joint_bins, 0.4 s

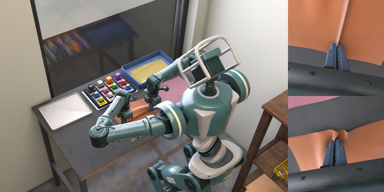R joints 86 1 -94 98 -94 86 7, 342 85 17, -1 0 -100, -100 0 1, 2. L joints 78 72 -86 129 82 -87 -33, 340 277 17, 0 0 -100, -100 0 0, 2. Torso joints 252. Base. Camera -753 961 1493, 57 -43 -70, -57 -82 3

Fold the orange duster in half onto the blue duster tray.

138 128 138 130 139 137 129 0 139 129 139 130 144 114 128 0 128 128 128 128
